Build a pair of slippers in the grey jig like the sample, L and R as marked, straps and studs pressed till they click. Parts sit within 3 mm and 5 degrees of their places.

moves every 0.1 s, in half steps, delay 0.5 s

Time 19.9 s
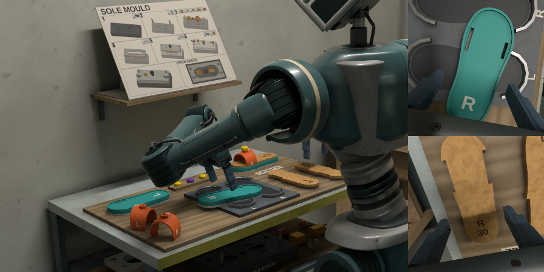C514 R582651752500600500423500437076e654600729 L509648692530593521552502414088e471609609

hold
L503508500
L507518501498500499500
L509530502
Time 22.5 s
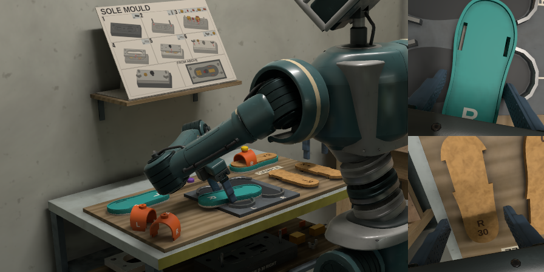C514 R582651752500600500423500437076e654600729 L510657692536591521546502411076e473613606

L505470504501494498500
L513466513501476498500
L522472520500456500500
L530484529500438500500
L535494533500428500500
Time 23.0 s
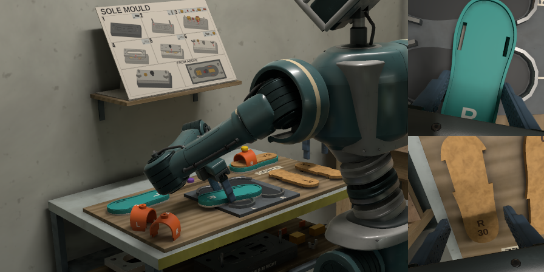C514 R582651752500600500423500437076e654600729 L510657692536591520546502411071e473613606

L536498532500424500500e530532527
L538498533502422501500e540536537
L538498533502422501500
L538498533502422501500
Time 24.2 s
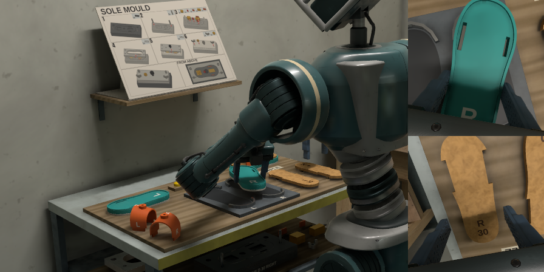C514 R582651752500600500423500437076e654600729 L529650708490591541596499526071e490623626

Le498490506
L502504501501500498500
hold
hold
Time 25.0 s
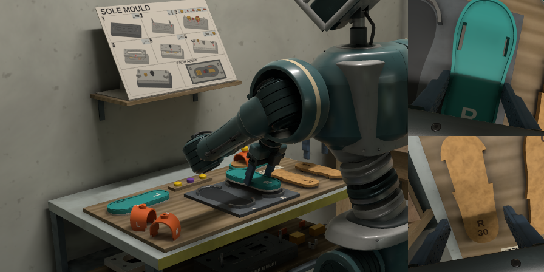C514 R582651752500600500423500437076e654600729 L535654712476591534579498562071e494613641

R499538502 L500508500e499496502
R500524500 L500512500
R500512500 L500512500
L500512500
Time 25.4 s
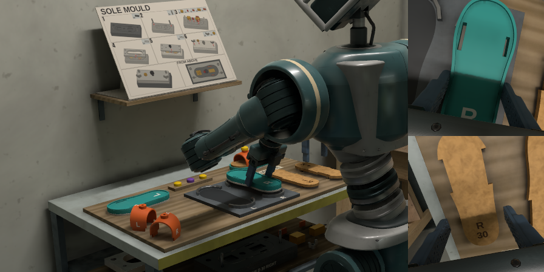C514 R581654752500600501423501437076e654601729 L536654711478591534578496562071e493612640

L500508500
L500506500
L500502500
hold
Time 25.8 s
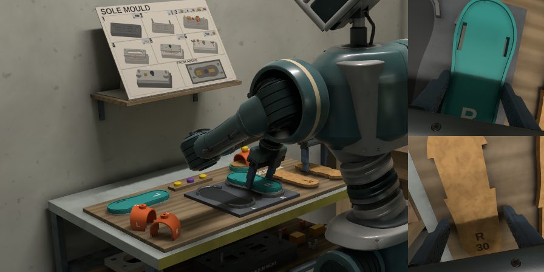C514 R581662752500600501423501436076e653604728 L536656711478592534578496562071e492611641

hold
R500500500500500500479 L500500500500500500518
hold
hold
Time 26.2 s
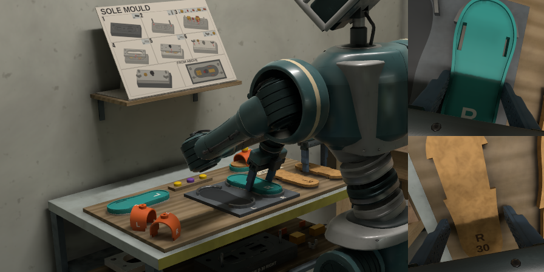C514 R581662752500600501423501436076e653604728 L536657711478591534578496562071e493612640

hold
hold
hold
R497492497500500500494 L500492500
R493478492 L497478500
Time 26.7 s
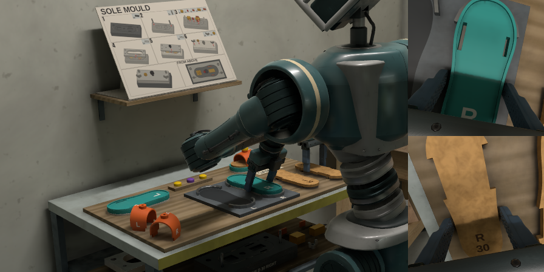C514 R581662752500600501423501436062e653604728 L536658711478592534578496562084e493612640

R486470486500512500500 L483464499
R476474478500536500500 L460452496500498500500
R470484473500558500500 L441454494502482501500e465464492
R466488472502574501500 L428468491502454504500e469450503
R464492468502582501500 L414484489502436507500e475450506
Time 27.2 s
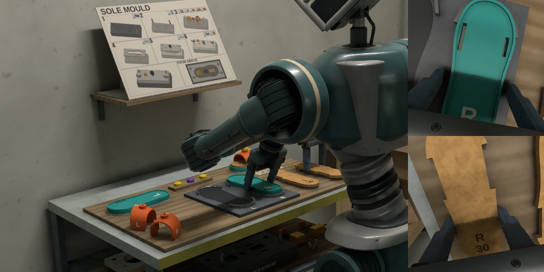C514 R581661752500600501423501436060e653604728 L536656711478592534579496562089e493612640

R460494463500584500500 L399494488504432508500e474454497
R455496461501584498500 L392500485504434508500e476470488
R455496461503582500500 L390502483502438507500e480482487
R457496461503582500500e456516500 L393502483501440506500e480478489
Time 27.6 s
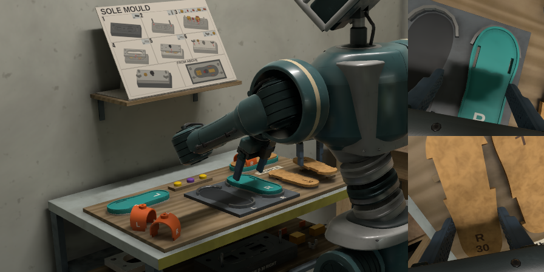C514 R576656747500600502407501463060e650604729 L526647710474591532573496569089e487607639

R457494461500584500500e457498509 L393500483501440506500e485478493
R456492462500584500500e456488513 L396500483499440507500
R456494462501584498500e454486512 L394502482498440509500
R457494461501584498500e451486510 L399500482498438509500
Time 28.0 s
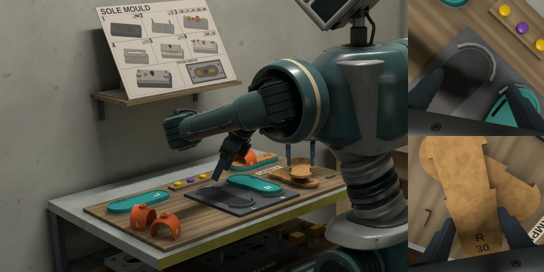C514 R567654740501600503403500523060e642610728 L505647708458589517532497595089e482597639

R457494461500586500500e452484508 L403500481497434507500
R457494461500584500500e452482508 L416502483497440507500
R456494459498584499500e450478508 L430504488497450507500
R456494459498586499500e449488500 L446506490499466504500
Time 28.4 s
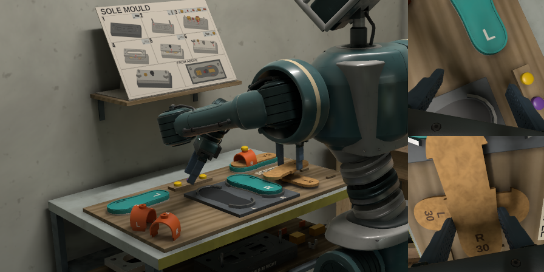C514 R557653731503600503434499575060e632611730 L482647704452588495487498599089e479594637

R456494459498584499500e451490497 L461508494500486503500
R459496462500582497500e454496494 L474508497
R464496468500584497500e461498494
R473500473498574499500e473496496 L497502500500500500500
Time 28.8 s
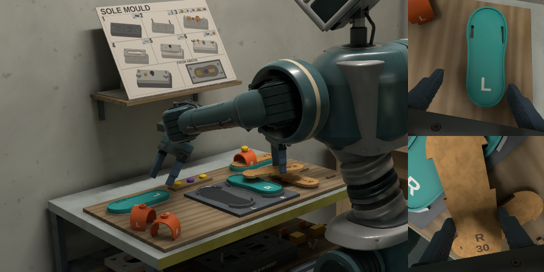C514 R548652723504600502489499599060e622607731 L462648701456585471445499583089e482593641

R476502478500558500500e478498495
R480506484500536500500
R483514483500518500500
R486514489
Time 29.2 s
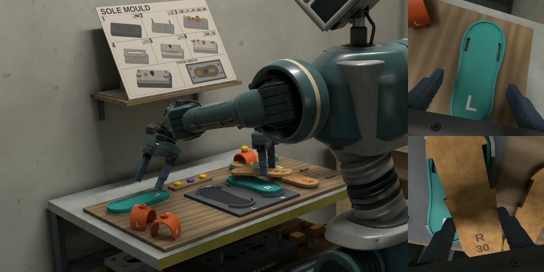C514 R539651714505600498548499587060e611605731 L454650700458584466436499577089e485592644

R494508495
hold
hold
hold
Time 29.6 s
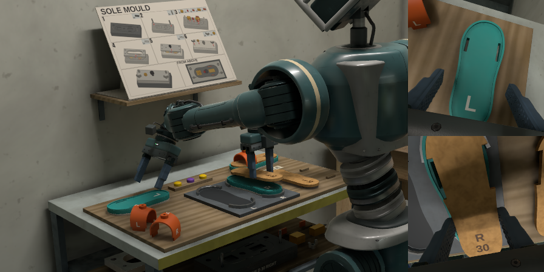C514 R534652710504600496577499564060e606605730 L454650700458584466436499577089e485593644

R500504497 L497512500
R500506497500498500500 L494526501501502498500
R500508500 L493542497
R499510502 L488548493
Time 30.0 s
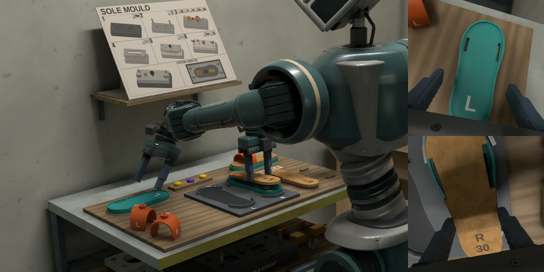C514 R533653709504600496578499563060e605606729 L454650700458584466436499577089e485593644

R497510503503500503500 L488542493
R497508503505500504500 L492528494
R499508502506500505500
R500508500506500505500 L498504499
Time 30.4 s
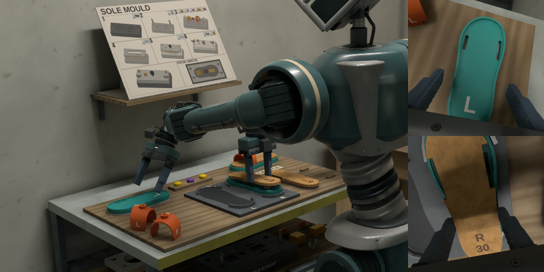C514 R533654708504600496577499564060e605607729 L454653700458585467437499577089e486594644

R500506500505500504500
hold
R500500500
hold
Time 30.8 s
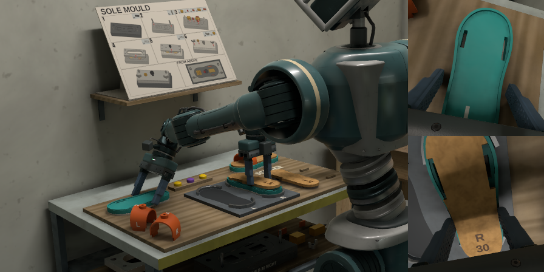C514 R533656709503600498577499564060e605607728 L452661699458585467437499577089e487597644

R500500500500500500516 L500498500500500500475
hold
hold
hold
hold
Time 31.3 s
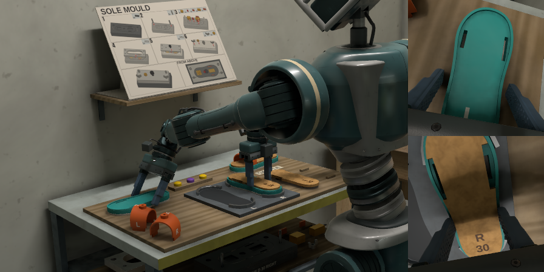C514 R533657709500600501577499564060e606608728 L452661699458585467437499577089e487597644

hold
R500498500 L500498500
R504486501 L503486500500500500490
R510474503502500501500 L508472499500502500500
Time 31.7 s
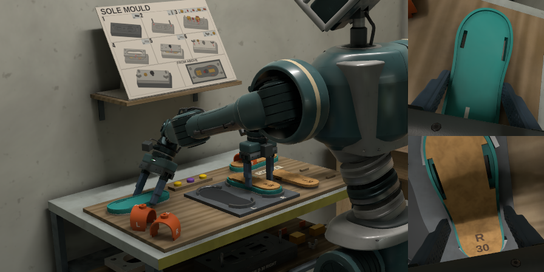C514 R533657709500600501577499564076e606608728 L452661699458585467437499577072e487597644

R524472512508500506500 L528462497500512500500
R541476520514500511500 L546460494500524500500
R556484530520502516500 L557470492500546500500
R568492534525502520500 L565484496500564500500
R574498536526500521500 L579494494500574500500
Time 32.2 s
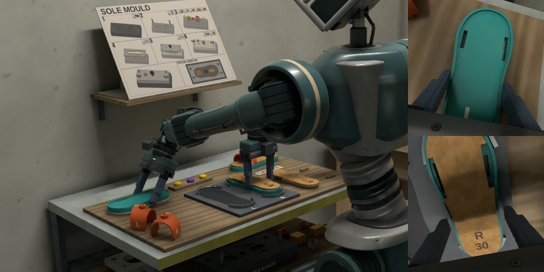C514 R533655709500600501577499564076e606607729 L452659699458585467437499577071e487597644

R578498537528500520500 L595498494500578500500
R577498539528500520500 L604498492500580500500
R572498535523500519500 L607498494500580500500
R554498525517500514500 L607498494498580499500
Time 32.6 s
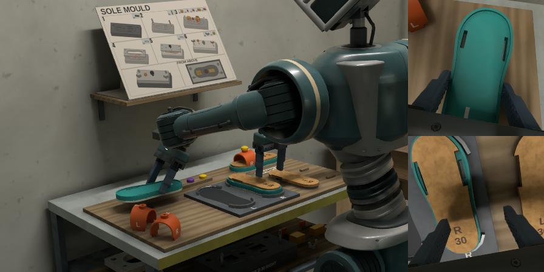C514 R541651713492599511577499563076e617605732 L460652698452585477453498588071e478595636

R533498516512502510500 L603498493498578499500
R515498510 L589500495500574500500
R506500502503500500500 L571500498500566500500e488486486
R502500501 L555504498500548500500
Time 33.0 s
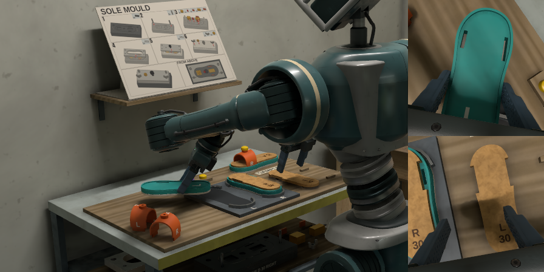C514 R559650722475591532577499563076e640603732 L482651696446584511515496599071e472595626

L544506497498528499500
L534512496498514499500
L524516496
L515512497
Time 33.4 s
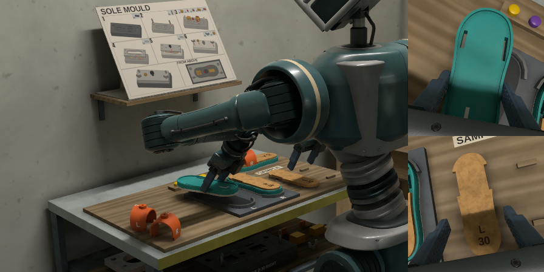C514 R565649725469587539578500563076e653599730 L503651694460583538566497575071e470594622

hold
L500500500
hold
R500502500
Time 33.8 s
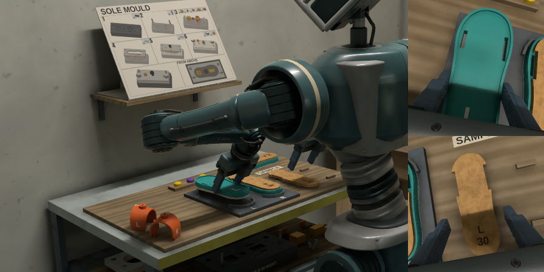C514 R565649725470587539578499563076e653599730 L512652693468583545579497561071e469593622

R497510503499500502500 L500504500502500501500
R494522508 L500508500
R491534511 L501512498499500502500
R490544512 L500514500
R491538511 L500512500
R494526508 L500510500
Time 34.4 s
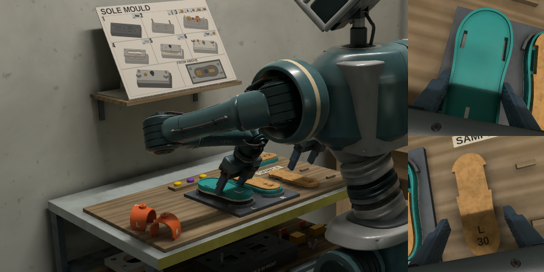C514 R565649725470587539578499563076e653599730 L513653693468583545579497561071e470595623

R497514503 L500508500
L500506500
hold
hold
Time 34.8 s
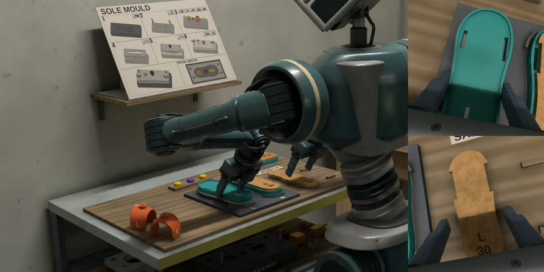C514 R563656727469587538578500563076e653602729 L513656693467583545579498562071e471596623

R500500500500502500479 L500500500500500500518
hold
hold
hold
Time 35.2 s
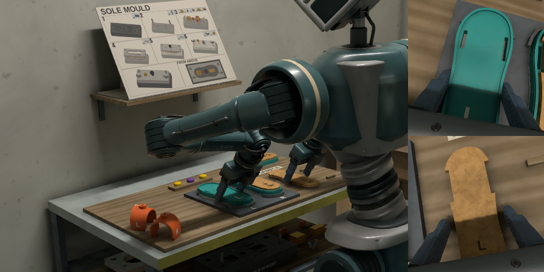C514 R563660728469587538578500563076e652604729 L513658693467583545579498562071e471597623

hold
hold
R500498500500498500494
R497486497 L500486497
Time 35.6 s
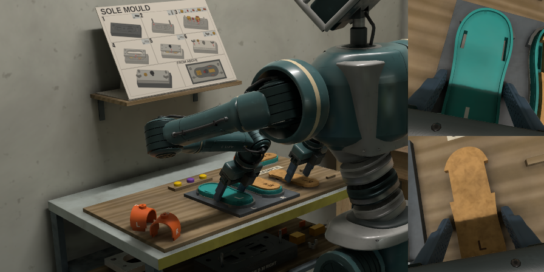C514 R563660728469587539578500562070e652604729 L513658693467583545579498562080e471597623

R491470495e490488510 L497468495
R468460479 L485446483
R443458462498500499500 L472432465501498498474e472456462
R423468446497500497500 L455444441500486497500e465458441
R414482441497500497500 L440466421497476497500
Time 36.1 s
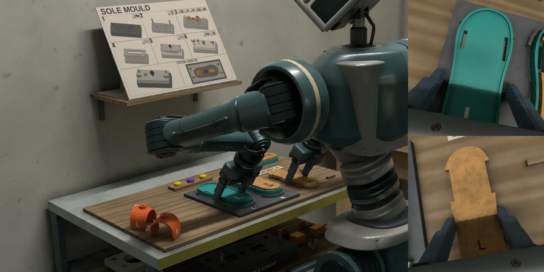C514 R563660728469587538578500563060e652604729 L513658693467583545579498562089e471597623

R411492438 L435488412495472496500
R409494437498500499500 L433498408497474497500
R409494437497500497500e381506482 L432502406497476497500
R409496437e381484482 L431502404497476497500
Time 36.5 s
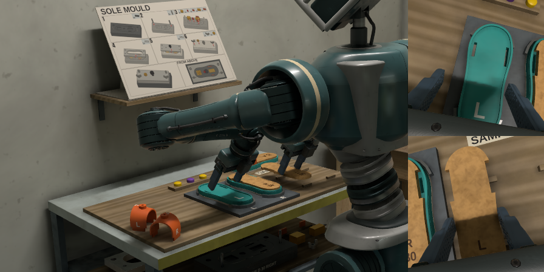C514 R554651723469587538578500563060e644604731 L509646687467583545578497563082e467591619

R411496441498498499500e389474478 L434504406497478497500
R416496442497498497500e399472473 L434504406497478497500
R429500451e418482468 L433502408498476496500
R448504463 L438502414498478496500
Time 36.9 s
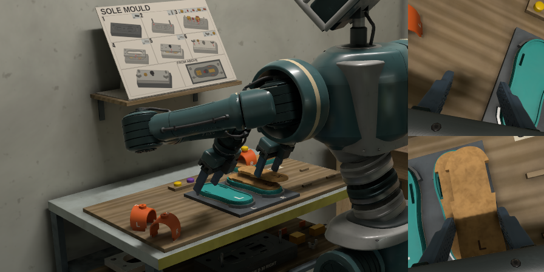C514 R535649709471589536578500563060e618610729 L494643668461585536564497576063e461587600

R463512476 L453500434497484497500
R474516484 L468500456498490499500
R486512492 L485500480500494500500
hold
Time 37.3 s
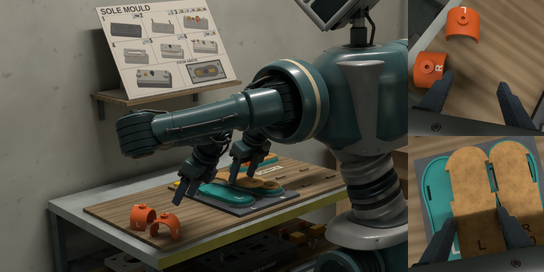C514 R516649696473590535577499563060e594606724 L480644649458587527551497586063e462583574

L500500500
R502500501 L500500500
L500502500
R500500500 L496510502
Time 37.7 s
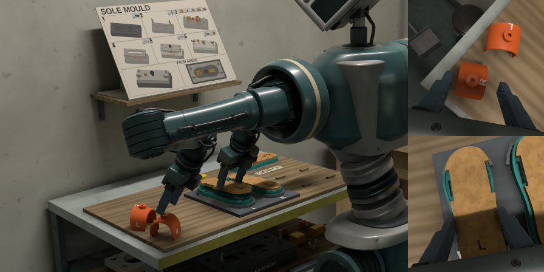C514 R509651691473590535577499563060e585606719 L470644636457588522541497591063e468578556

R500500497500498500500 L491522505500502500500
R500502497 L484536507
R498506499 L481546508
R500510500 L485542506
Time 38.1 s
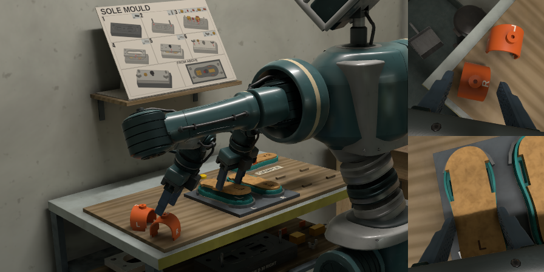C514 R509651691472590535577499563060e585606718 L470644636457587522540497591063e468578555

R500510500 L492528504
R499508502502500501500 L496514502
R497508503503500503500
R497508503506500505500
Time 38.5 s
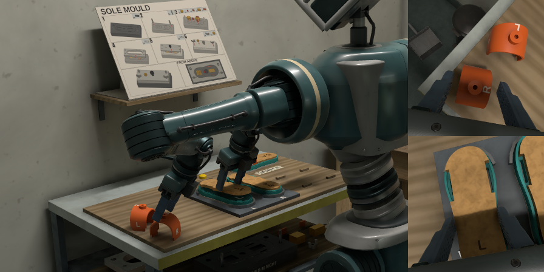C514 R509652691472590534577499564060e585606718 L468650637457587522541497591063e468579556

R500508500508500506500
R501506498
hold
hold
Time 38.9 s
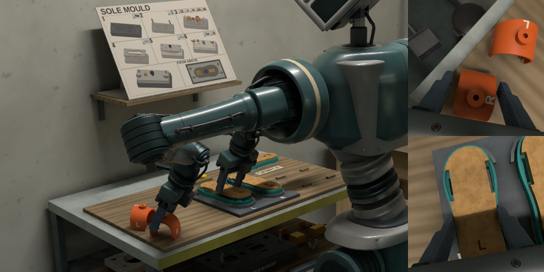C514 R509654691472589535577499564060e585607718 L466655638457588522541497591063e467581558

R500500500500500500516 L500500500500500500474
hold
hold
hold
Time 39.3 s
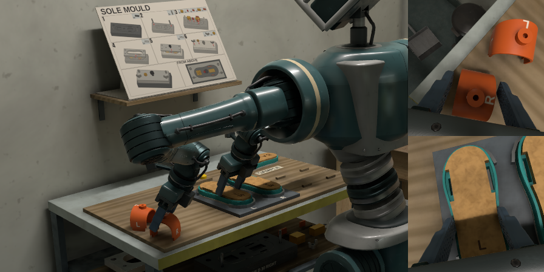C514 R509655691469587538577499564060e585608718 L466655638457588522541497591063e467581558

hold
hold
R502498501 L500498500
R503488503 L500484500
R508474506500500500504 L502466504
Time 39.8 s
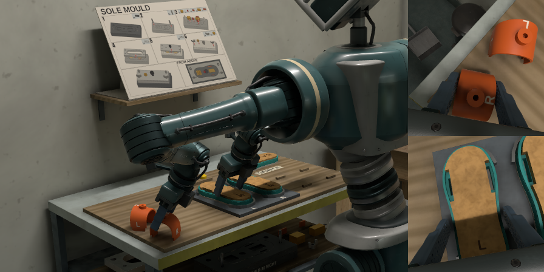C514 R509655691469587538577499564076e585608718 L466655638457588522541497591046e467581558

R529462521502500501500e519470531 L509442515
R554456535e541454551 L519424528500502500500
R575462547503502503500e566462555 L531432548500524500500
R583474554503502503500e584478549 L539452563500548500500
R586482556503502503500e597484545 L550474581500562500500e482492545
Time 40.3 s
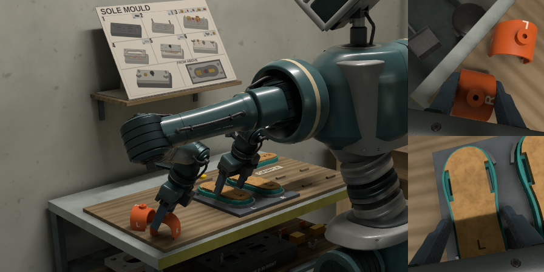C514 R509655691469587538577499564076e585608718 L466655638457588522541497591046e467581558

R586484556503500503500e601482537 L560488595500566500500
R587486557503500503500e609480531 L565496601502566501500
R587486557503502503500e613478522 L568498601503564500500
R587486557503502503500e618474513 L568496601501564498500
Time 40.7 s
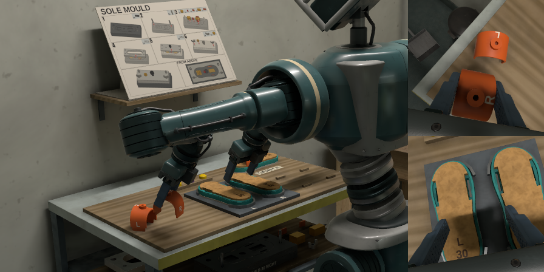C514 R519646698468586540577500564080e594601727 L470641644458587525547497588046e466578560

R586486556503500503500e621470503 L567496598500564500500
R583486554503500503500e620466494 L567498598502564501500
R579486551503502503500 L569498596503566500500
R561490539503502503500 L568496594501564498500
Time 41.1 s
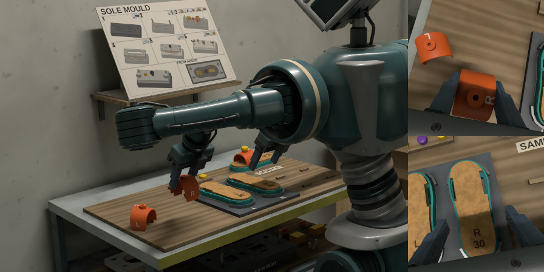C514 R537642710466584541577500564080e615597735 L482637662473587541582498557046e462578573

R540494527 L568496594500564500500e514494594
R519498515 L568498594502566501500e522492597
L567498592502566501500
L563500584500566500500
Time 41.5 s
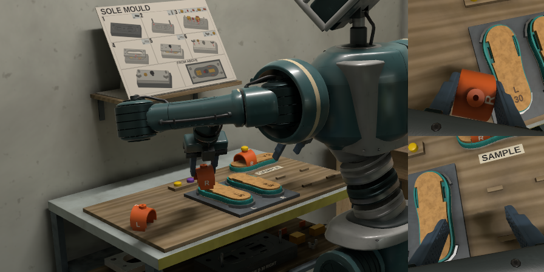C514 R556639723464583543577500563080e642590736 L497636683495587550599499513046e460578592

L558502575500566500500
L546508558501556498500
L533512539503540500500
L523522529502522501500
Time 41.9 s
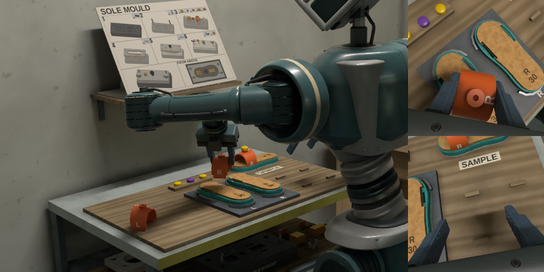C514 R565638729463582545578500563080e656586733 L513635703518586547594499466046e463578613

L520530526
L514536521
L506532512
L500522503
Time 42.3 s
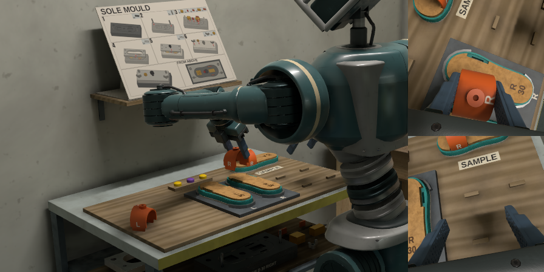C514 R565638729464582545578500563080e655586733 L525636719537586535569500428046e472581631

hold
hold
hold
L503502497499500502500
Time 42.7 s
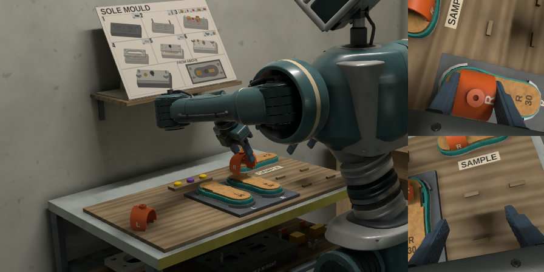C514 R565638729464582545578500563080e655586733 L529641724540586532562500421046e477585638

L505504494
L507504495499502502500
L501506498
L500510500
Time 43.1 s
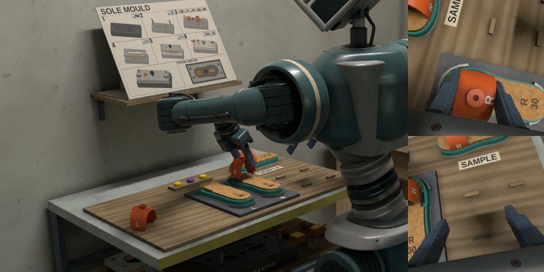C514 R565638729464582545578500563080e655586733 L529644725539586532562501422046e478586638

L500514500
L500516500
L500516500
L500516500
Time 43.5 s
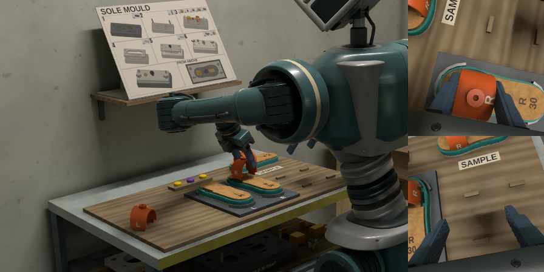C514 R565638729464582545578500563080e655586733 L530645724539587531561501421046e478586638

L500514500
L500508500
hold
hold
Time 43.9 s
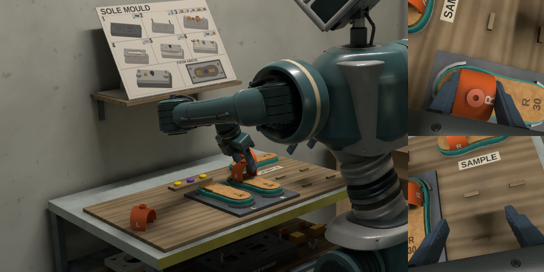C514 R565638729464582545578500563080e655586733 L530648724539587531562501421046e478588638

L500514500497500503500
L500526500
L498536499495500503500
L500542497495500503500
L500544497
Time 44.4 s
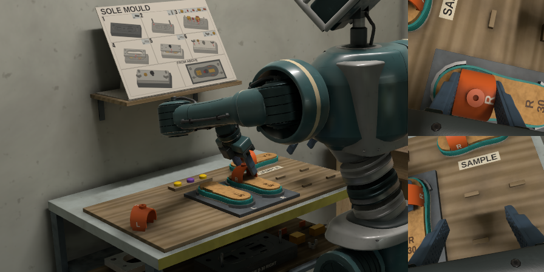C514 R565638729464582545578500563080e655586733 L530650724539587531562501421046e479589638

R499502504 L500540497
L500530497
L500518497497500500500
L501506498
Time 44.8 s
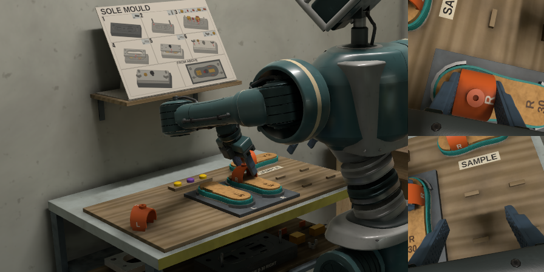C514 R565637728463581545578500563080e655586733 L530650724538587531562501421046e479589639

L501496498497500497500
L501494498
hold
hold
